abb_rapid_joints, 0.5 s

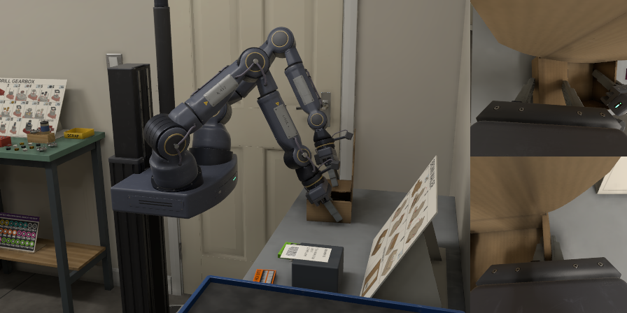R joints -48 70 -38 104 -15 -10 42, 545 -31 21, 56 5 -83, 10 -100 1, 9. L joints 7 41 2 110 -1 8 -5, 509 159 63, 35 -31 -88, 0 -94 33, 55. Torso joints 539. Base. Camera 775 -1659 684, -31 91 -28, 95 32 -3
T_ROB_R: MoveAbsJ [-47.8,69.7,-37.7,104.0,-15.0,-9.5,42.4], vmax, fine, tool0;
T_ROB_R: g_MoveTo 9.0;
T_ROB_L: MoveAbsJ [7.0,41.1,2.2,110.2,-1.2,8.2,-5.0], vmax, fine, tool0;
T_ROB_L: g_MoveTo 55.3;
Set_torso [539.4];
Set_base [0.0,0.0,0.0];

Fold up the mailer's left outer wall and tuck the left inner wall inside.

T_ROB_R: MoveAbsJ [-48.9,72.2,-38.8,104.3,-13.3,-12.6,43.2], vmax, fine, tool0;
T_ROB_R: g_MoveTo 4.8;
T_ROB_L: MoveAbsJ [-32.6,53.2,-34.3,112.0,5.9,-2.6,11.6], vmax, fine, tool0;
T_ROB_L: g_MoveTo 36.3;
Set_base [-0.1,0.2,0.0];
